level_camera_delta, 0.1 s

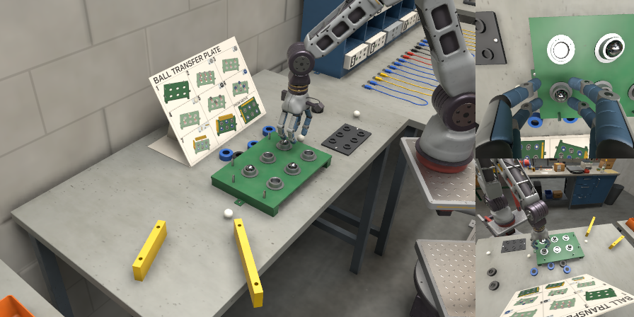R 184 803 1256, 1 100 0, -63 0 -78, 42, tips 18 -29 147, 18 29 147, -18 29 147, -18 -29 146. Base. Camera 892, 1 58 81, 100 -1 0

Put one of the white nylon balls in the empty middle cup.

R514500555500500500501t500501500i500500500m500500500r500500500 B500500500
